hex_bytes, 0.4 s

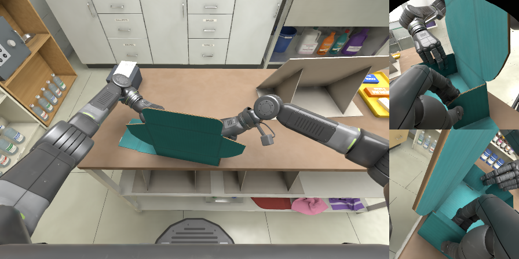R 86 568 315, -9 99 -10, -100 -9 2, 4, tips 18 32 125, 23 52 124, 6 50 120, -10 43 54, -22 42 51. L -133 560 367, 26 80 -53, -89 42 19, 0, tips 16 -42 123, 24 -56 125, 6 -52 123, -10 -43 56, -22 -42 51. Base. Head 0 55. Camera 1454, 0 82 57, 100 0 0

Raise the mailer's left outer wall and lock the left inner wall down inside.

7F87E886488F7FF814FFE7EE79384880A83981B80183582280080080080080080080A7FA801800800800FFF7F28008008008008008007F580D800800800800800800800800800800800
